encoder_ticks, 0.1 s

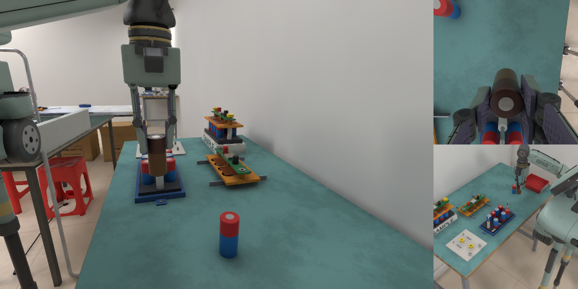R joints 91 111 -60 106 121 -111 -65, 559 -215 179, 0 1 -100, -100 0 0, 30. Torso joints 517. Camera 550 -599 284, 29 91 -29, 96 -29 2
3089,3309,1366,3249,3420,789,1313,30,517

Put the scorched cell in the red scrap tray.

3117,3307,1316,3191,3373,803,1203,24,519
